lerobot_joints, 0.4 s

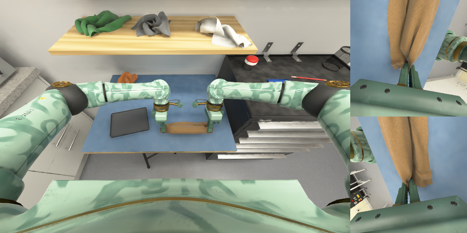R joints 79 33 -103 90 124 -97 -6, 389 -175 844, -40 -1 -92, 92 1 -40, 7. L joints 76 17 -99 81 124 -99 4, 388 59 843, -40 0 -92, -92 0 40, 4. Torso joints 360. Base. Head 0 58. Camera 127 0 1382, 53 0 -85, 0 -100 0
{"right_j1.pos": 78.6, "right_j2.pos": 33.5, "right_j3.pos": -103.1, "right_j4.pos": 89.5, "right_j5.pos": 124.4, "right_j6.pos": -96.6, "right_j7.pos": -6.0, "right_grip.pos": 6, "left_j1.pos": 75.5, "left_j2.pos": 16.5, "left_j3.pos": -99.1, "left_j4.pos": 80.6, "left_j5.pos": 124.4, "left_j6.pos": -98.8, "left_j7.pos": 3.7, "left_grip.pos": 4, "t1.pos": 360.0, "forward.pos": 0.0, "left.pos": 0.0, "turn_left.pos": 0.0, "pan.pos": -0.1, "tilt.pos": 58.0}

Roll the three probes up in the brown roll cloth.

{"right_j1.pos": 78.2, "right_j2.pos": 29.0, "right_j3.pos": -103.6, "right_j4.pos": 78.8, "right_j5.pos": 135.5, "right_j6.pos": -103.8, "right_j7.pos": -10.0, "right_grip.pos": 6, "left_j1.pos": 74.7, "left_j2.pos": 12.3, "left_j3.pos": -98.7, "left_j4.pos": 68.5, "left_j5.pos": 135.8, "left_j6.pos": -106.3, "left_j7.pos": -1.3, "left_grip.pos": 0, "t1.pos": 360.0, "forward.pos": -0.1, "left.pos": 0.0, "turn_left.pos": 0.0, "pan.pos": -0.1, "tilt.pos": 58.0}
